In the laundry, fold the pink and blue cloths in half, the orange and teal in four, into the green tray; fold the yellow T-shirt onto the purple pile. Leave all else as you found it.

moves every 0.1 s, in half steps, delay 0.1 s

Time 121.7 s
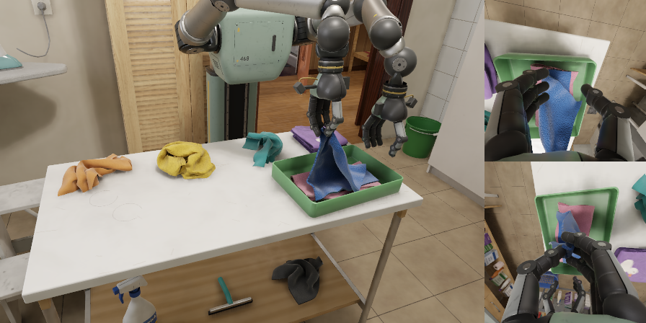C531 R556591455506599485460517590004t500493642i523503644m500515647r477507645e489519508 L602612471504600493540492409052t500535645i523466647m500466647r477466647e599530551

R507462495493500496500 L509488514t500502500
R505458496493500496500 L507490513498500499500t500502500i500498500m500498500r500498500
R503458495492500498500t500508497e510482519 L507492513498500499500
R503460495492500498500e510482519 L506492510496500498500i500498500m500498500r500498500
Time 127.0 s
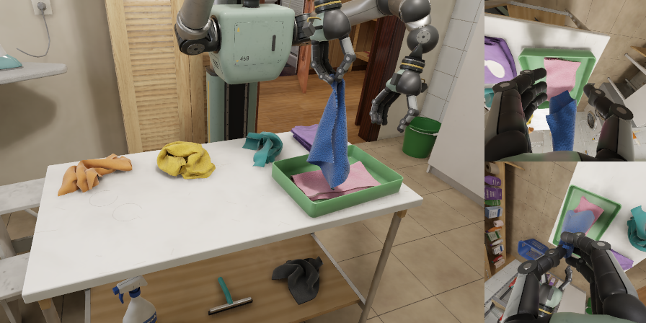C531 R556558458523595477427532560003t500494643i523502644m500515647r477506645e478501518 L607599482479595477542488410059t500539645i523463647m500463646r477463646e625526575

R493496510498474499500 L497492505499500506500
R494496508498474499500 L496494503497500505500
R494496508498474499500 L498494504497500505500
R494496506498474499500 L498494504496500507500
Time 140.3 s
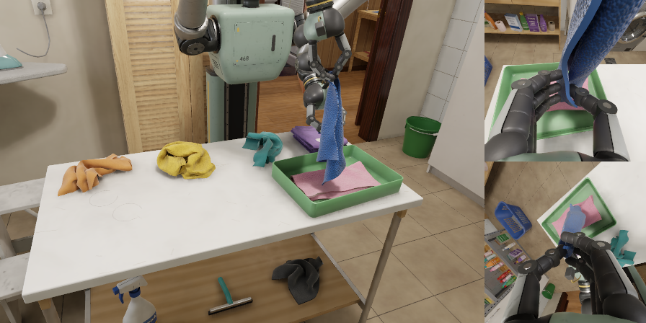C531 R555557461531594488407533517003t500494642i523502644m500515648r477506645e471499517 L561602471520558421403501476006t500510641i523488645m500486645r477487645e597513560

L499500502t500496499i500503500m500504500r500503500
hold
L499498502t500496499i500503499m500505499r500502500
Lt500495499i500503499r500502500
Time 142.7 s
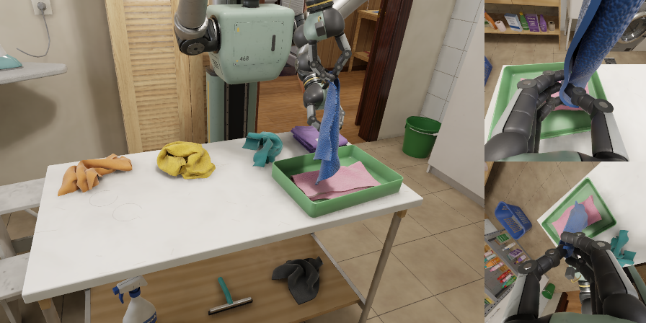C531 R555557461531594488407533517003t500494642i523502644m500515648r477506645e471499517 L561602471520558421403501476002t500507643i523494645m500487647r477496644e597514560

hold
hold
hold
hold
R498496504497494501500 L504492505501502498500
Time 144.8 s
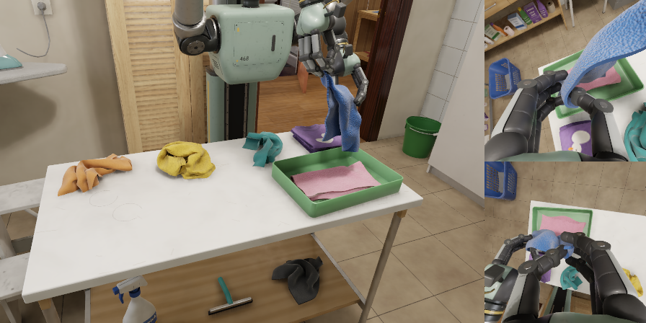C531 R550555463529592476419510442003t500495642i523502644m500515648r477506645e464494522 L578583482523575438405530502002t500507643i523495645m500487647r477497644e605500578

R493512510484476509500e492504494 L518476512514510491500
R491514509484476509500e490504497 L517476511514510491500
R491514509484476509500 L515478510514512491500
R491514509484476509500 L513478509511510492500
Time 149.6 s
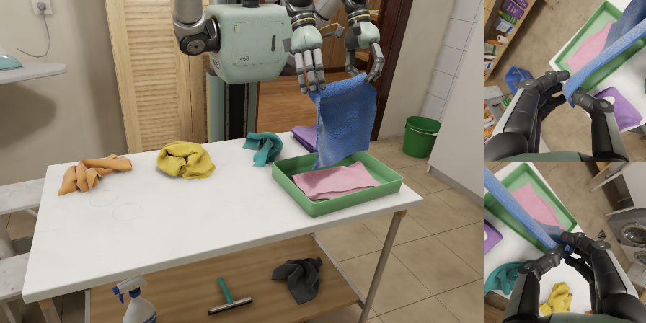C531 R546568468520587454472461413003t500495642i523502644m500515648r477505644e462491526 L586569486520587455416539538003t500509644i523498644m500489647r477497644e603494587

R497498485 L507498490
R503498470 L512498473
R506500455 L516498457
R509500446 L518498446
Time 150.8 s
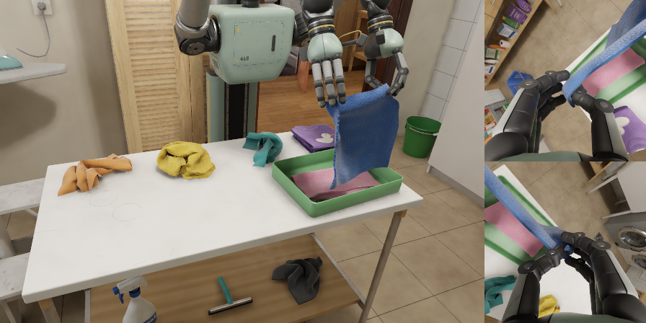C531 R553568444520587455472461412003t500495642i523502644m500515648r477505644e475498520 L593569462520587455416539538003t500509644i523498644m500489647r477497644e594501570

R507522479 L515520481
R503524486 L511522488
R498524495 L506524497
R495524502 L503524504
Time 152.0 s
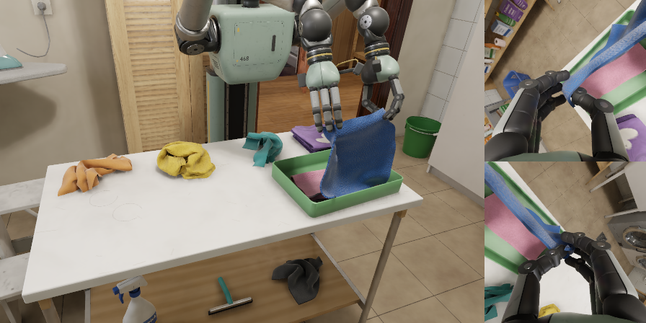C531 R553583443519587456472462412003t500495642i523502644m500515648r477505644e476504514 L593585461520587456416539538003t500509644i523498644m500489647r477497644e597507566

R484524525504500502500 L492522528504500502500
R484524525505502503500 L492524528
R484526525 L492526528504498502500
R484526525504502502500 L492526528504498502500
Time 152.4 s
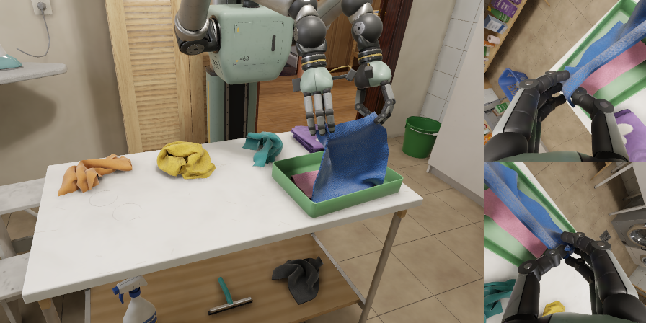C531 R551589450518589458473464411003t500495642i523502644m500515648r477505644e473504513 L590590467518589458416536540003t500509644i523498644m500489647r477497644e600507567

R481528526504500502500 L491526529504498502500
R481528526505500503500 L491526529
R483526527 L491526529504498500500
R483526527505502503500 L491526529506500501500
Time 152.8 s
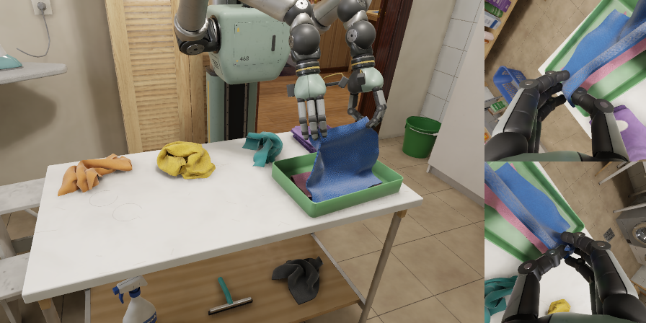C531 R548595455517590461473466410003t500495642i523502644m500515648r477505644e471504512 L588596473518590460415534540003t500509644i523498644m500489647r477497644e603508568

R483526527505502503500 L491526529505500503500
R483526527505500503500 L492526528505498503500
R483526527505500503500 L491526529505498503500
R481526526507502504500 L489526528505498503500e503504499
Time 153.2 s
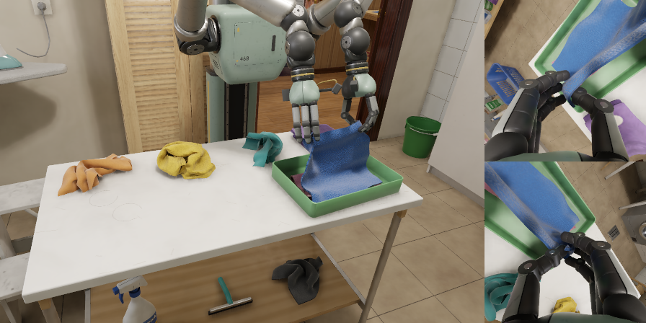C531 R546601461516592464474469409003t500495642i523502644m500515648r477505644e469505511 L585602479516592465415531542003t500509644i523498644m500489647r477497644e604509568

R482524525507502504500 L490524527505498503500
R484524525505500503500 L492524528
R486520522504500502500 L494520524504500500500
R487516516504502502500 L497514519
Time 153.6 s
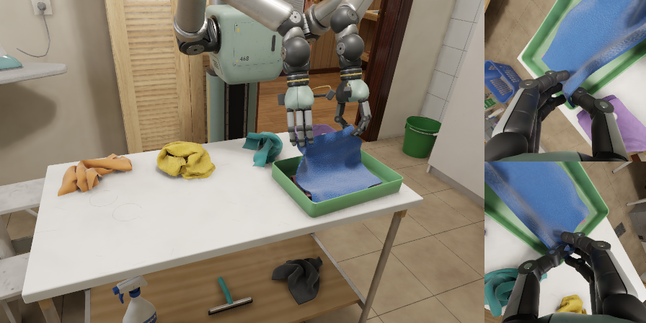C531 R543606467514593468474472408003t500495642i523502644m500515648r477505644e468506510 L583608484514593468414528543003t500509644i523498644m500489647r477497644e605509568

R491508509 L499508511502498501500
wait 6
R496500500
hold
hold
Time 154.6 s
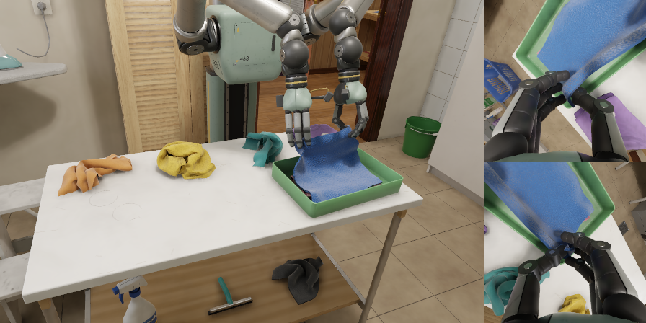C531 R542608468514594469474473407003t500495642i523502644m500515648r477505645e468507510 L582609486514594469414527543003t500509644i523498644m500489647r477497644e606510568

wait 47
R497500494502502501500 L506498497500498500500
R500500487 L508498489502496501500
R505500478504506502500 L510500481503494504500
R507502474504508500500 L513502475503492504500
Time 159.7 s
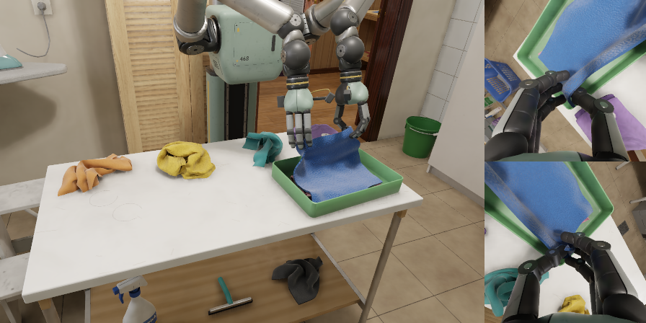C531 R543608466513594470473474407003t500495642i523502644m500515648r477505645e468507509 L583609484514594470413526542003t500509644i523498644m500489647r477497644e605510567

R508502472504508500500 L515502476503492504500
R508502472504508500500 L512502477503492504500
R508502472504506500500 L511502479501492503500
R507504474504504500500 L509502482501494503500
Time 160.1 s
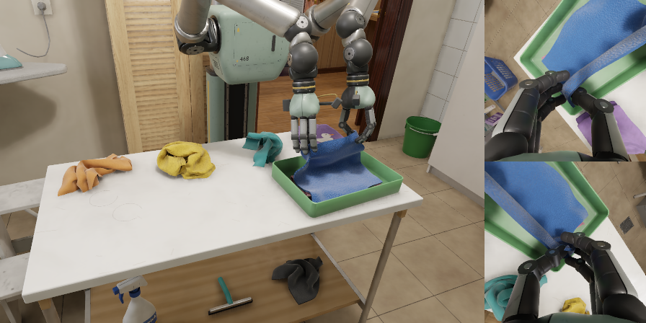C531 R546608460512595472468478408003t500495642i523502644m500515648r477505645e472510508 L585610478512596473410522538003t500509644i523498644m500489647r477497644e603513564

R509504475504504502500 L509504484504496502500
R509508475504502502500 L508508486504498502500
R507512474504500502500 L509512487502500501500
R509514475504500502500 L508514489502500501500
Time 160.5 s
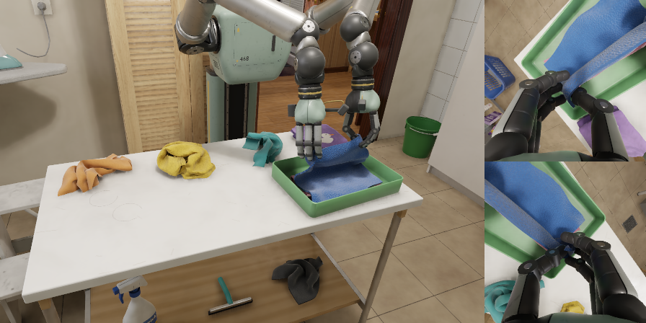C531 R548610455511596475467480408003t500495642i523502644m500515648r477505645e477514507 L587611475511596475409520537002t500509644i523497644m500489647r477497644e601516561

R508516477504502502500 L507516488504500502500
R508516477 L507518488504498502500
R508518477502500501500 L506518489502498501500
R507518479504500502500 L506518489502500501500
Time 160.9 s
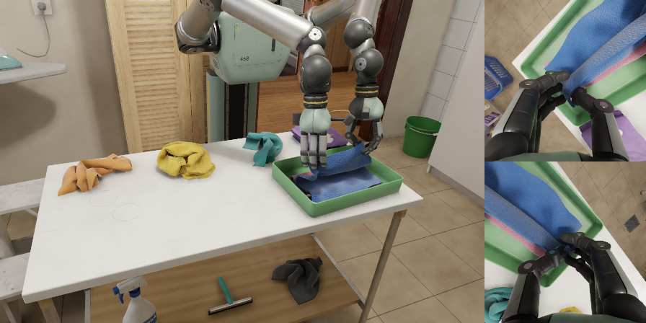C531 R551614449510597478467482407003t500495642i523502644m500515648r477505645e482519506 L588615471510597478409518537002t500509644i523497644m500489646r477497644e600519557

R506518480504500502500 L508518489504500502500
R506518480504502502500 L509520487
R505520482504502502500 L508522486504500500500
R505522482504500502500 L508522486
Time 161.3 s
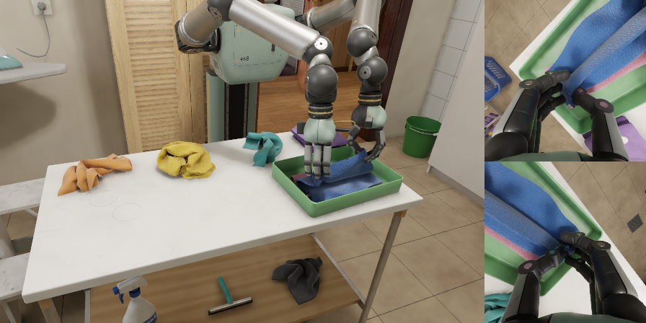C531 R553618444508598481467485407003t500495642i523502644m500515648r477505645e488524505 L590620468509598480409516538002t500509644i523497644m500489646r477497644e598523554

R504524484504500502500 L508524486504498502500
R505524487504500502500 L508524486504498502500
R504518488 L506522489
R499514493 L504514493502500501500
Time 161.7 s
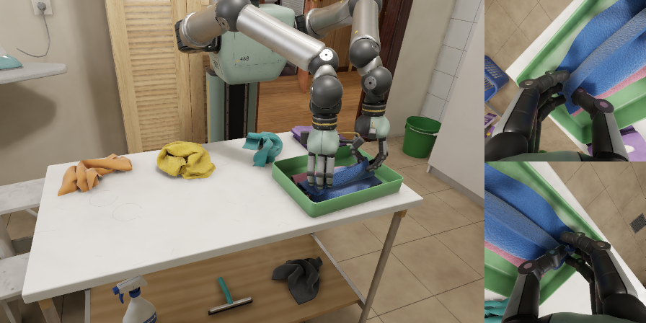C531 R554624441507598484467487406003t500495642i523502644m500515648r477505645e494531505 L592625464508598484409513538002t500509644i523497644m500489646r477497644e595529550

R499506497 L504506497
hold
hold
R496500503502500501500
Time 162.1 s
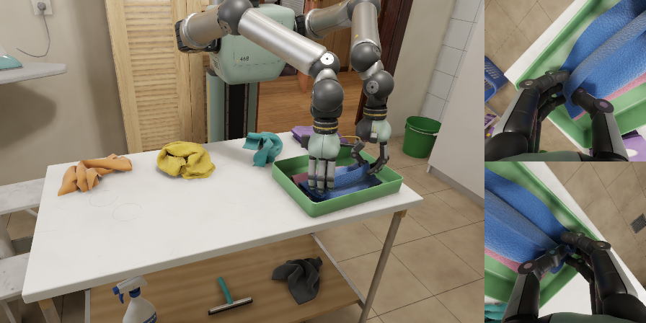C531 R555625440507598484467487406003t500495642i523502644m500515648r477505645e495533505 L592626463507599485409513539002t500509644i523497644m500489646r477497644e593531548

hold
hold
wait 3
R496498500498502499500t500503499i500502500m500491497r500501500 L501500503t500494497i500498501m500506498r500498501
Rt500497501i500506501m500494498r500504501 L503500504t500500499i500494502m500502499r500494502
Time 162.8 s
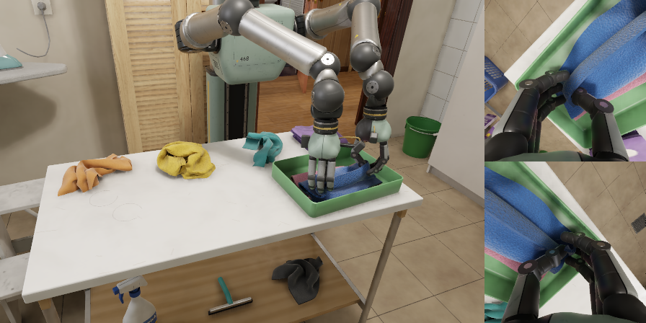C531 R554625440506599485467487406003t500495642i523502644m500515648r477505645e496533505 L592626463507599485409513539002t500509644i523497644m500489646r477497644e593531548

R494498499t500493502i500508502m500496499r500506502 L504498502t500504501i500492502m500500501r500492503
R495498497t500489503i500511502m500500499r500510502 L504496500t500508501i500489502m500496500r500490502
R496496498498500499500t500492503i500505502m500497499r500505502 L504498500t500505501i500495501m500498500r500495501
R498496499t500490502i500506501m500501499r500506501 L504498500t500506501i500494501m500496500r500495501
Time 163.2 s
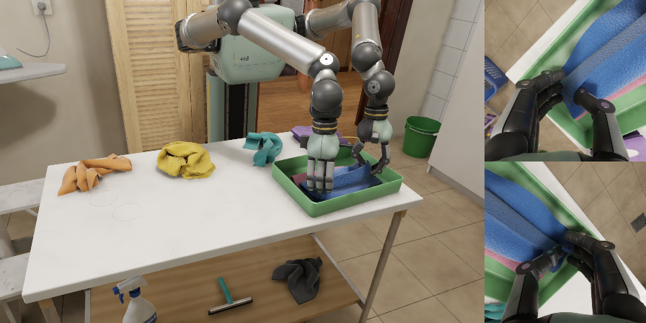C531 R554625439506598484467487407007t500489644i523510646m500514647r477510646e495533504 L593626463507599485408513538007t500512644i523490646m500488647r477489646e593531548

R499496497t500494501i500502500r500502500 L503496499t500502500i500498500m500498500r500498500
R499496497t500494500i500505500m500505500r500504500 L504496497t500504500i500495500m500495500r500495500
R498494495498500499500t500501499i500501500m500501500r500501500 L506496497t500501500i500499500m500499500r500498500
R499494493496500498500t500499499i500504500m500504500r500504500 L507494495498498499500t500504500i500496500m500496500r500496500
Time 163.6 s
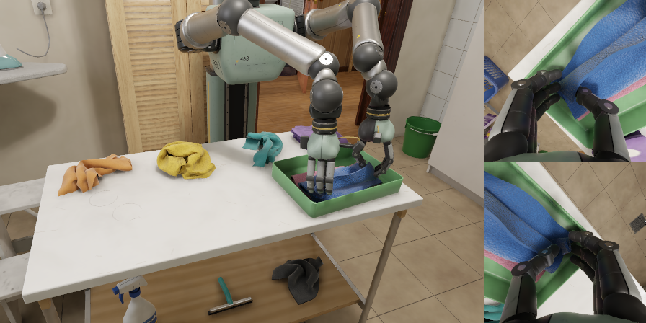C531 R554624438507598483467486407017t500480646i523515647m500515646r477515647e495533504 L594626462507599485408513538015t500517645i523485647m500485647r477485647e593531548

R500494491496502498500t500500499i500502500m500502500r500502500 L508494493496498498500t500502500i500498500m500499500r500499500
R501492489495504497500t500496500i500505500m500505500r500505500 L511492488496496500500t500505500i500495500m500495500r500495500
R501490485495504497500t500499500i500502500m500501500r500501500 L513490484496496500500t500501500i500499500m500499500r500499500
R501488485496504495500t500496500i500504500m500504500r500504500 L513488484496496498500t500504500i500496500m500496500r500496500
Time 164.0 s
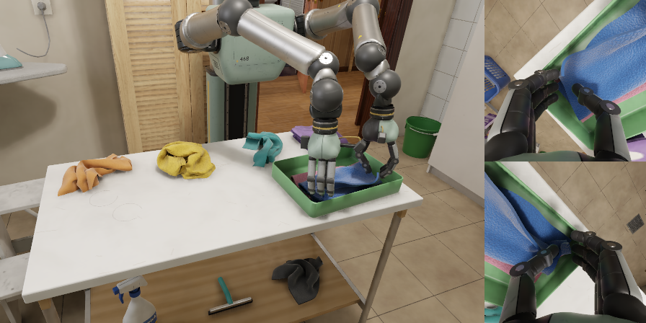C531 R554623436508598480465484408021t500480645i523518647m500519647r477518647e495533504 L596625460508598483408514536021t500520645i523481647m500482647r477482647e593532547

R500488487496504495500t500499500i500501500m500501500r500501500 L513486484496496498500t500501500i500499500m500499500r500499500
R498484492497506496500t500495500i500504500m500505500r500505500 L509484491496494500500t500505500i500495500m500495500r500495500
R496480498497508496500t500499500i500501500m500501500r500501500 L507482499496492500500t500501500i500499500m500499500r500499500
R496474503499512497500t500496500i500504500m500504500r500504500 L506474506495488502500t500504500i500496500m500496500r500496500
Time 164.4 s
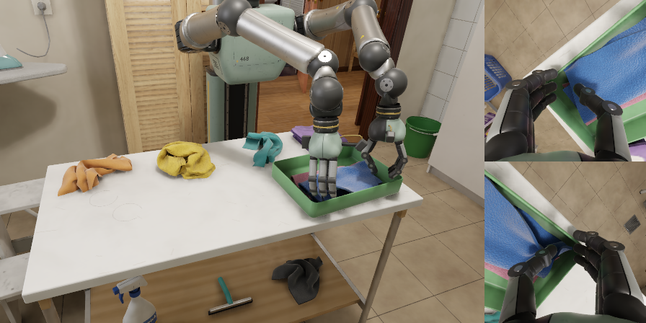C531 R554621432510597478461483409027t500477645i523521647m500521647r477521647e494533504 L599622456509598481407515533027t500523645i523478647m500478647r477478647e591533546

R493468505501514498500t500499500i500501500m500501500r500501500 L504468509496486503500t500501500i500499500m500499500r500499500
R491464509500516496500t500496500i500504500m500504500r500504500 L503464511496484503500t500505500i500496500m500496500r500496500
R488462509500518496500t500494500i500506500m500506500r500506500 L501462512496482503500t500506500i500494500m500494500r500494500
R486466513505522496500 L500464516500478504500
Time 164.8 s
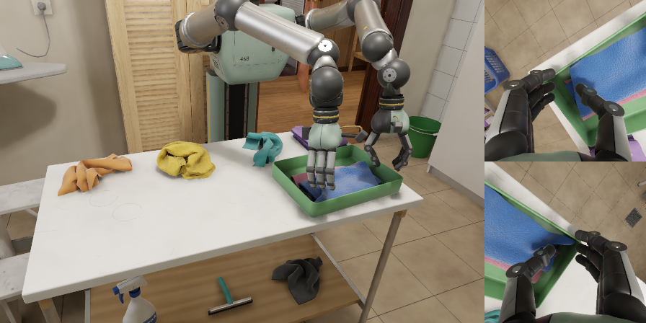C531 R554614433510597476452484414033t500474645i523524647m500524647r477524647e492529504 L600616457510597478404515522033t500526645i523476647m500475647r477475647e593529549

R487468520508528498500 L502468522502472508500
R484472530508532498500 L500470530502468508500
R482472538509532496500 L497474539502468508500
R475470546509532496500 L497472548502468508500
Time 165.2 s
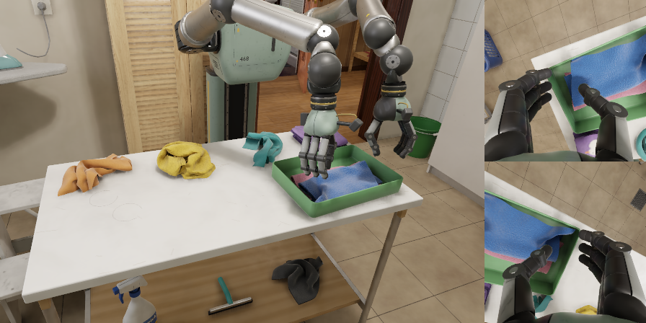C531 R551608437508597479435489425043t500469645i523530647m500530647r477530647e489525505 L601609461510598481401510502043t500531645i523470647m500470647r477470647e595525551

R474474552508530498500e468488492 L495472552502470508500
R477478547508526498500 L494480545502474508500
R484486534505518498500 L495486534502482505500
R492494519503510499500 L499494520501490503500
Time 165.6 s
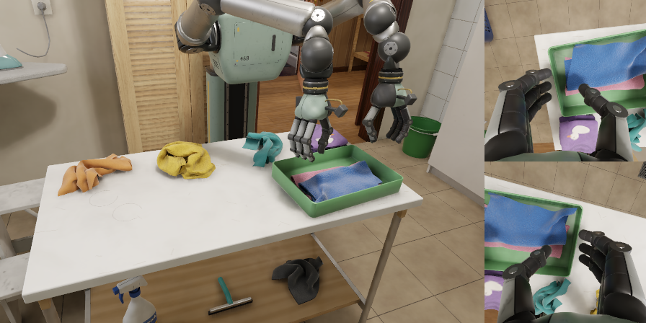C531 R546602447507598483419496441043t500469645i523530647m500530647r477530647e481520504 L600603471508598483402504480044t500531645i523470647m500470647r477470647e602520558

R496498507
R496498503502500501500
R499498502
hold
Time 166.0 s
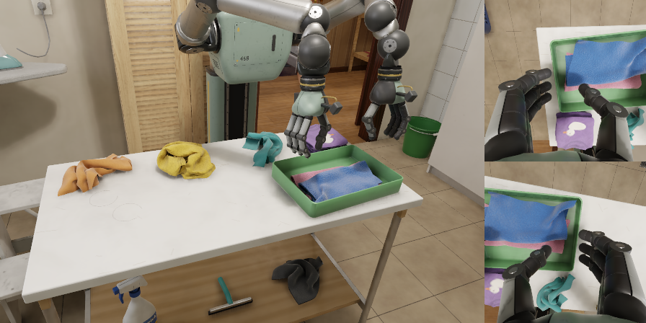C531 R545601449507599484417497445043t500469645i523530647m500530647r477530647e479519504 L600603473507598484403503476044t500531645i523470647m500470647r477470647e604520559

hold
R494500503501508498500 L492504498502498501500
R488502505501516498500 L482512491504494502500r500501500
R481502506502522496500 L474522486504492502500
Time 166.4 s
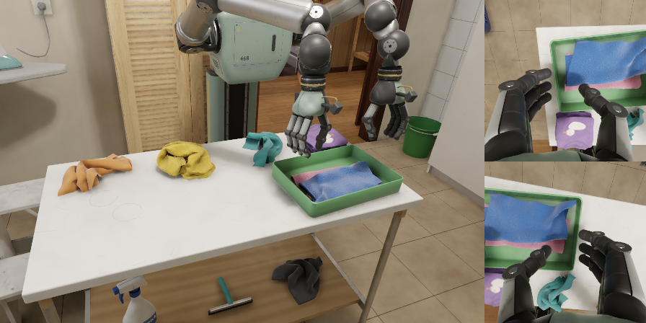C531 R545601449507599484416497446043t500469645i523530647m500530647r477530647e479520504 L599603473507599485403503475044t500531645i523470647m500470647r477470647e603520559

R479502505503528495500i500499500m500499500r500499500 L468528483505490503500i500501500m500501500
R481502506503532495500 L468528483505488503500
R483502507504532497500t500501500 L473530483504488505500t500499500
R485502508504532497500 L475530484504488505500
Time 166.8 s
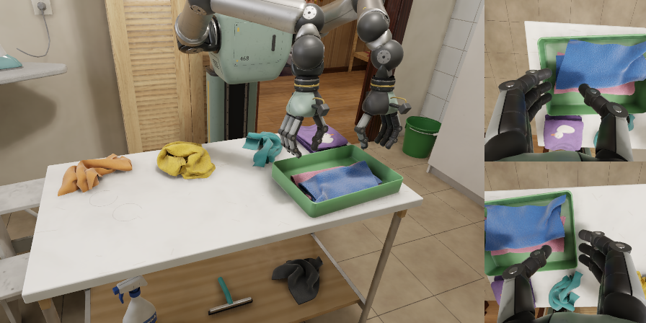C531 R541602450507599485406501465043t500469645i523529647m500529647r477529647e475520502 L593609469506599489405502468043t500531645i523470647m500470647r477471647e596525552

R487502507502532496500i500499500r500499500 L476530485504488505500i500501500m500501500r500501500
R488500505503532495500m500499500 L477528488505488503500
R489500503505532496500 L483528489505488503500t500499500
R493500505505532496500t500501500 L483528489504488505500
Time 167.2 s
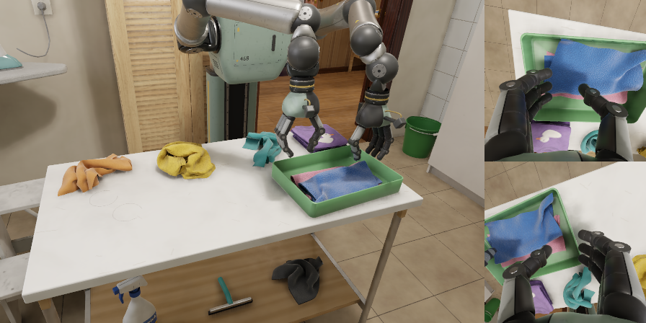C531 R538603450506599486401504489042t500469645i523529647m500529647r477529647e472522500 L588616465504600494409501459042t500531645i523471647m500471647r477471647e588532545

R497498505502532496500e504504500 L487530491504488505500
R498498504502532496500e509496505 L489530492505492503500
R499498502502532496500 L489528492504498502500
R499498502502534496500 L489528494502500501500
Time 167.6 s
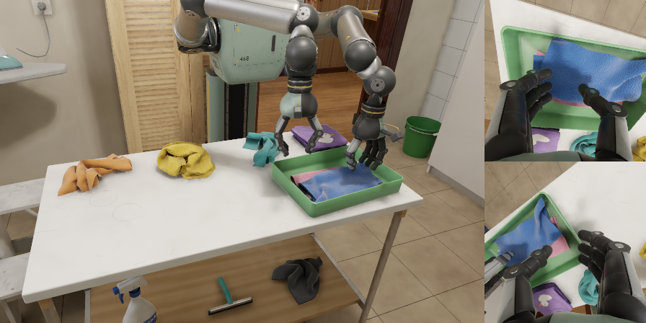C531 R537603451506599487401507514041t500470645i523528647m500528647r477528647e471522500 L585623462501600498413500452041t500530645i523471647m500471647r477472647e578542540

R501500503502530496500 L494526499502500501500
R503498504502518496500 L497522501502500501500
R500498504501508498500 L498520504
R498498504 L500516504
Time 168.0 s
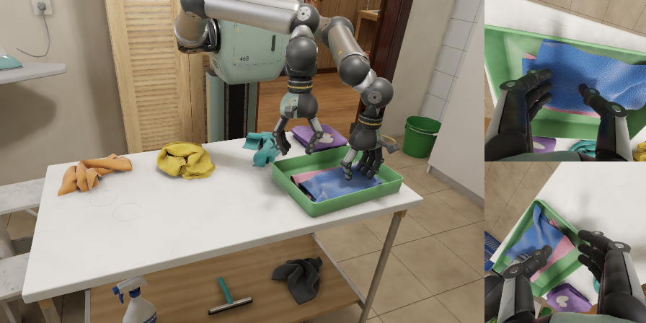C531 R537603451506599487406510533041t500470645i523528647m500528647r477528647e471523500 L583628460500600500412500452041t500530645i523471647m500471647r477472647e573549538

L501512507
L501506507
L502502508
L503500511
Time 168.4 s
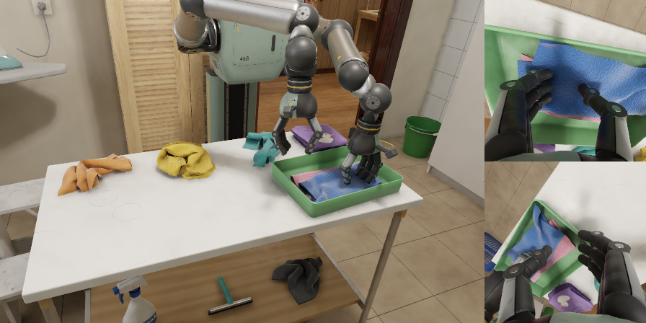C531 R537603451506599488407510535041t500470645i523528647m500528647r477528647e471523500 L583632460500600500412500452041t500530645i523472647m500472647r477472647e573550538

L505500516
L507502520
L507500522
L507500522
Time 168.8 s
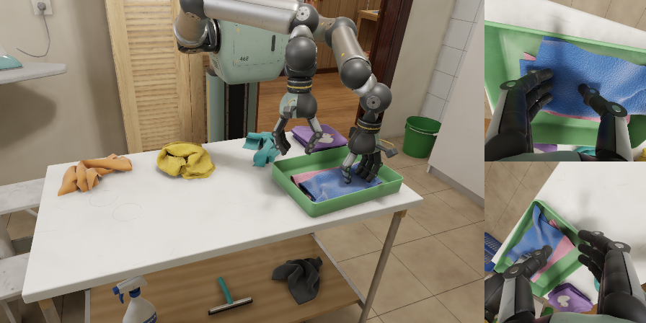C531 R537603451506599488407510535041t500470645i523528647m500528647r477528647e471523500 L584632462500600500412500452040t500530645i523472647m500472647r477472647e577548539

L504498518
L502498513
hold
hold
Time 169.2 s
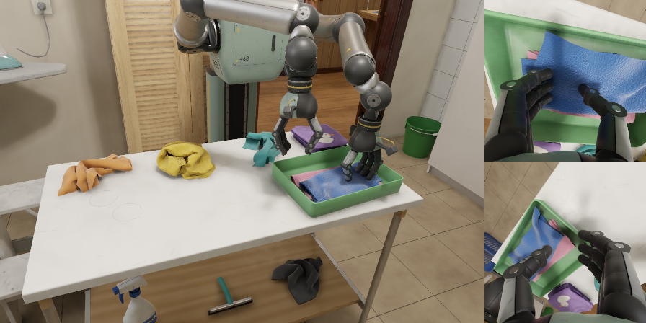C531 R537603451506599488407510535041t500470645i523528647m500528647r477528647e471523500 L585632464500600500412500452040t500530645i523472647m500472647r477472647e582545540

L500500504
Lm500499500
Li500499500
L500496504
L500494504e485516494
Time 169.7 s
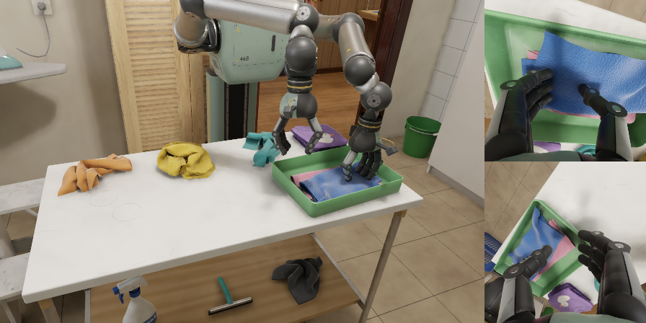C531 R537603451506599488407510535041t500470645i523528647m500528647r477528647e471523500 L585632464500600500412500452040t500530645i523472647m500472647r477472647e582545540

L501494507e488514496
Le496508498
L502496508500500500500
L502498510
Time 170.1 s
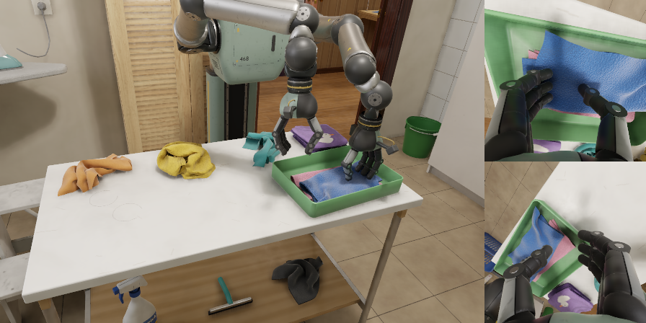C531 R537603451506599488407510535041t500470645i523528647m500528647r477528647e471523500 L585631464500600500412500452040t500530645i523472647m500472647r477472647e582546540

L501498514
L502498517
L507498517
L504500518
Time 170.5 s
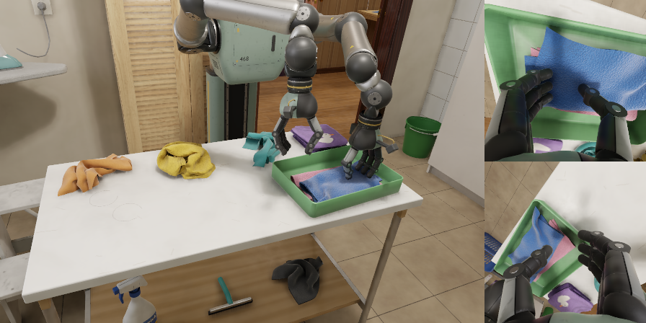C531 R537603451506599488407510535041t500470645i523528647m500528647r477528647e471523500 L586631466500600500412500452041t500530645i523472647m500472647r477472647e585545541

L502500517
L501498514
hold
hold
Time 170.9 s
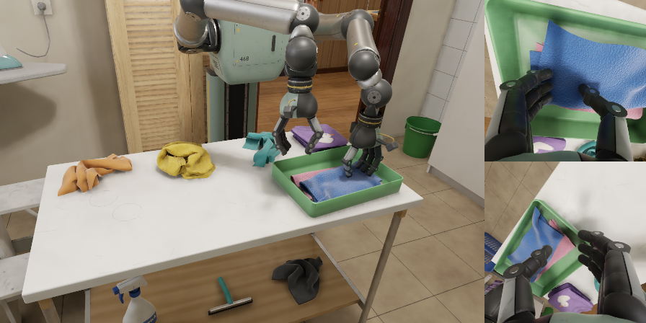C531 R537603451506599488407510535041t500470645i523528647m500528647r477528647e471523500 L586631469500600500412500452041t500530645i523472647m500472647r477472647e590543543

hold
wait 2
L502500505
L503500506
L502500505
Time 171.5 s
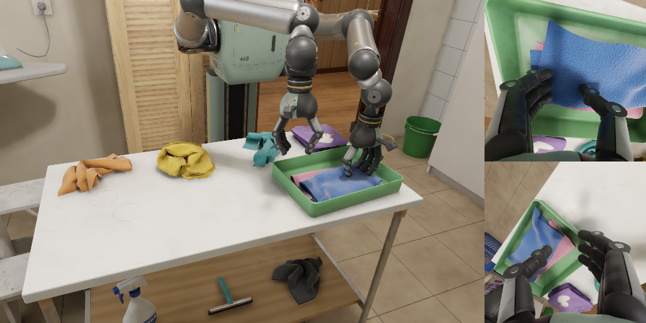C531 R537603451506599488407510535041t500470645i523528647m500528647r477528647e471523500 L586631469500600500412500452041t500530645i523472647m500472647r477472647e590543543

hold
hold
L500486504t500499500i500501500m500501500r500501500
L500474504t500498500i500502500m500502500
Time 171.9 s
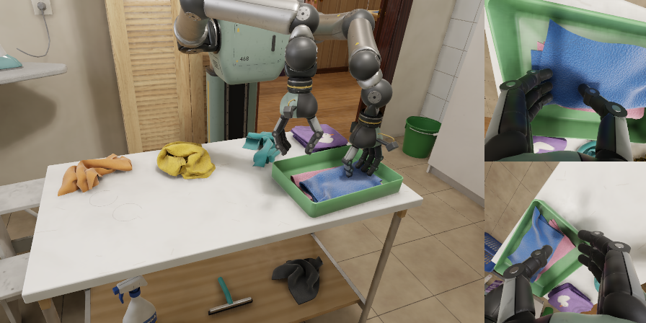C531 R537603451506599488407510535041t500470645i523528647m500528647r477528647e471523500 L587631469500600500412500452041t500530645i523472647m500472647r477472647e590543543

L499462502t500496499r500502500
L499458502500498500500t500492498i500504499m500504499r500504499
L502468501499488502500t500499500i500501500m500501500r500501500
L502482501498476504500
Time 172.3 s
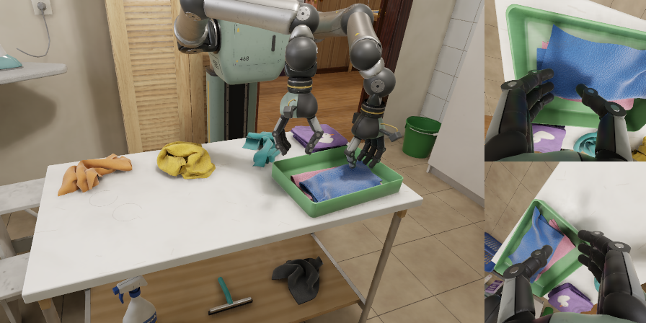C531 R537603451506599488407510535041t500470645i523528647m500528647r477528647e471523500 L587623469500600500413500450033t500525644i523475646m500475646r477475646e589539544

L504488502500468504500t500503501e498502499
L504490502498466504500e502496501
L504490502498464504500e505500503
L503490504498464504500
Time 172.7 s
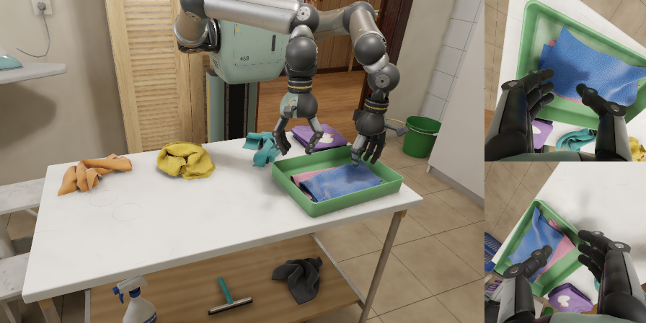C531 R537603451506599488407510535041t500470645i523528647m500528647r477528647e471523500 L587621468498600498428497431035t500527645i523474647m500474647r477474647e590538544

L504490502498464504500
L504492502497464505500e510498503
L506494501497466505500
L506492501498466504500
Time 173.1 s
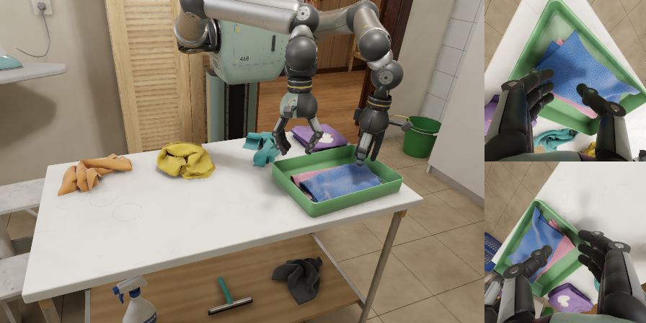C531 R537603451506599488407510535041t500470645i523528647m500528647r477528647e471523500 L588619467495600495450493414036t500527645i523474647m500474647r477474647e593537546

L506492501498464504500
L505494503498464504500e509498505
L504494502498466504500
L504494500498466504500
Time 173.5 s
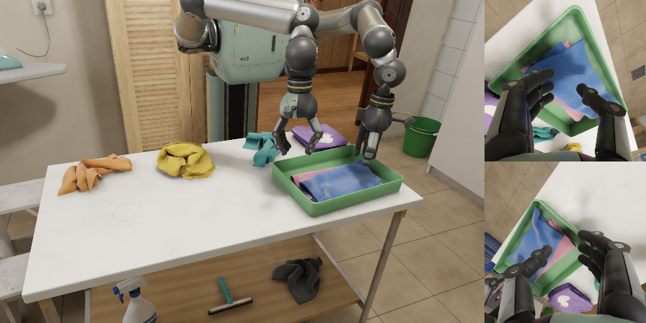C531 R537603451506599488407510535041t500470645i523528647m500528647r477528647e471523500 L590618467494600492475491404036t500527645i523474647m500474647r477474647e596536547

L506496501497464505500
L506496501497464505500
L506496501498464504500e505498503
L504496500498464504500
